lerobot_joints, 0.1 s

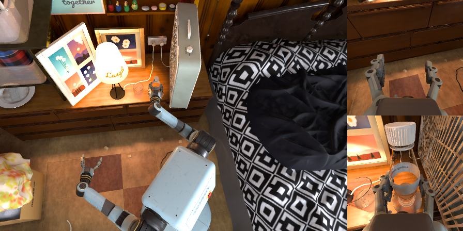R joints 24 22 115 -39 -79 56, 571 -515 669, 53 -80 -29, -84 -55 0, 58. L joints 32 4 76 67 -62 -82, 643 95 477, 49 -78 -40, -86 -50 -9, 92. Torso joints 125. Camera 124 183 1942, 16 -41 -90, -83 -55 10
{"right_j1.pos": 23.5, "right_j2.pos": 22.1, "right_j3.pos": 114.6, "right_j4.pos": -38.7, "right_j5.pos": -78.8, "right_j6.pos": 55.6, "right_grip.pos": 56, "left_j1.pos": 32.3, "left_j2.pos": 4.0, "left_j3.pos": 75.5, "left_j4.pos": 67.0, "left_j5.pos": -61.6, "left_j6.pos": -82.3, "left_grip.pos": 89, "t1.pos": 125.5}

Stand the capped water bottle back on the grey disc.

{"right_j1.pos": 23.3, "right_j2.pos": 23.0, "right_j3.pos": 111.4, "right_j4.pos": -38.3, "right_j5.pos": -76.6, "right_j6.pos": 57.9, "right_grip.pos": 54, "left_j1.pos": 32.3, "left_j2.pos": 4.0, "left_j3.pos": 75.5, "left_j4.pos": 67.0, "left_j5.pos": -61.6, "left_j6.pos": -82.3, "left_grip.pos": 89, "t1.pos": 125.5}
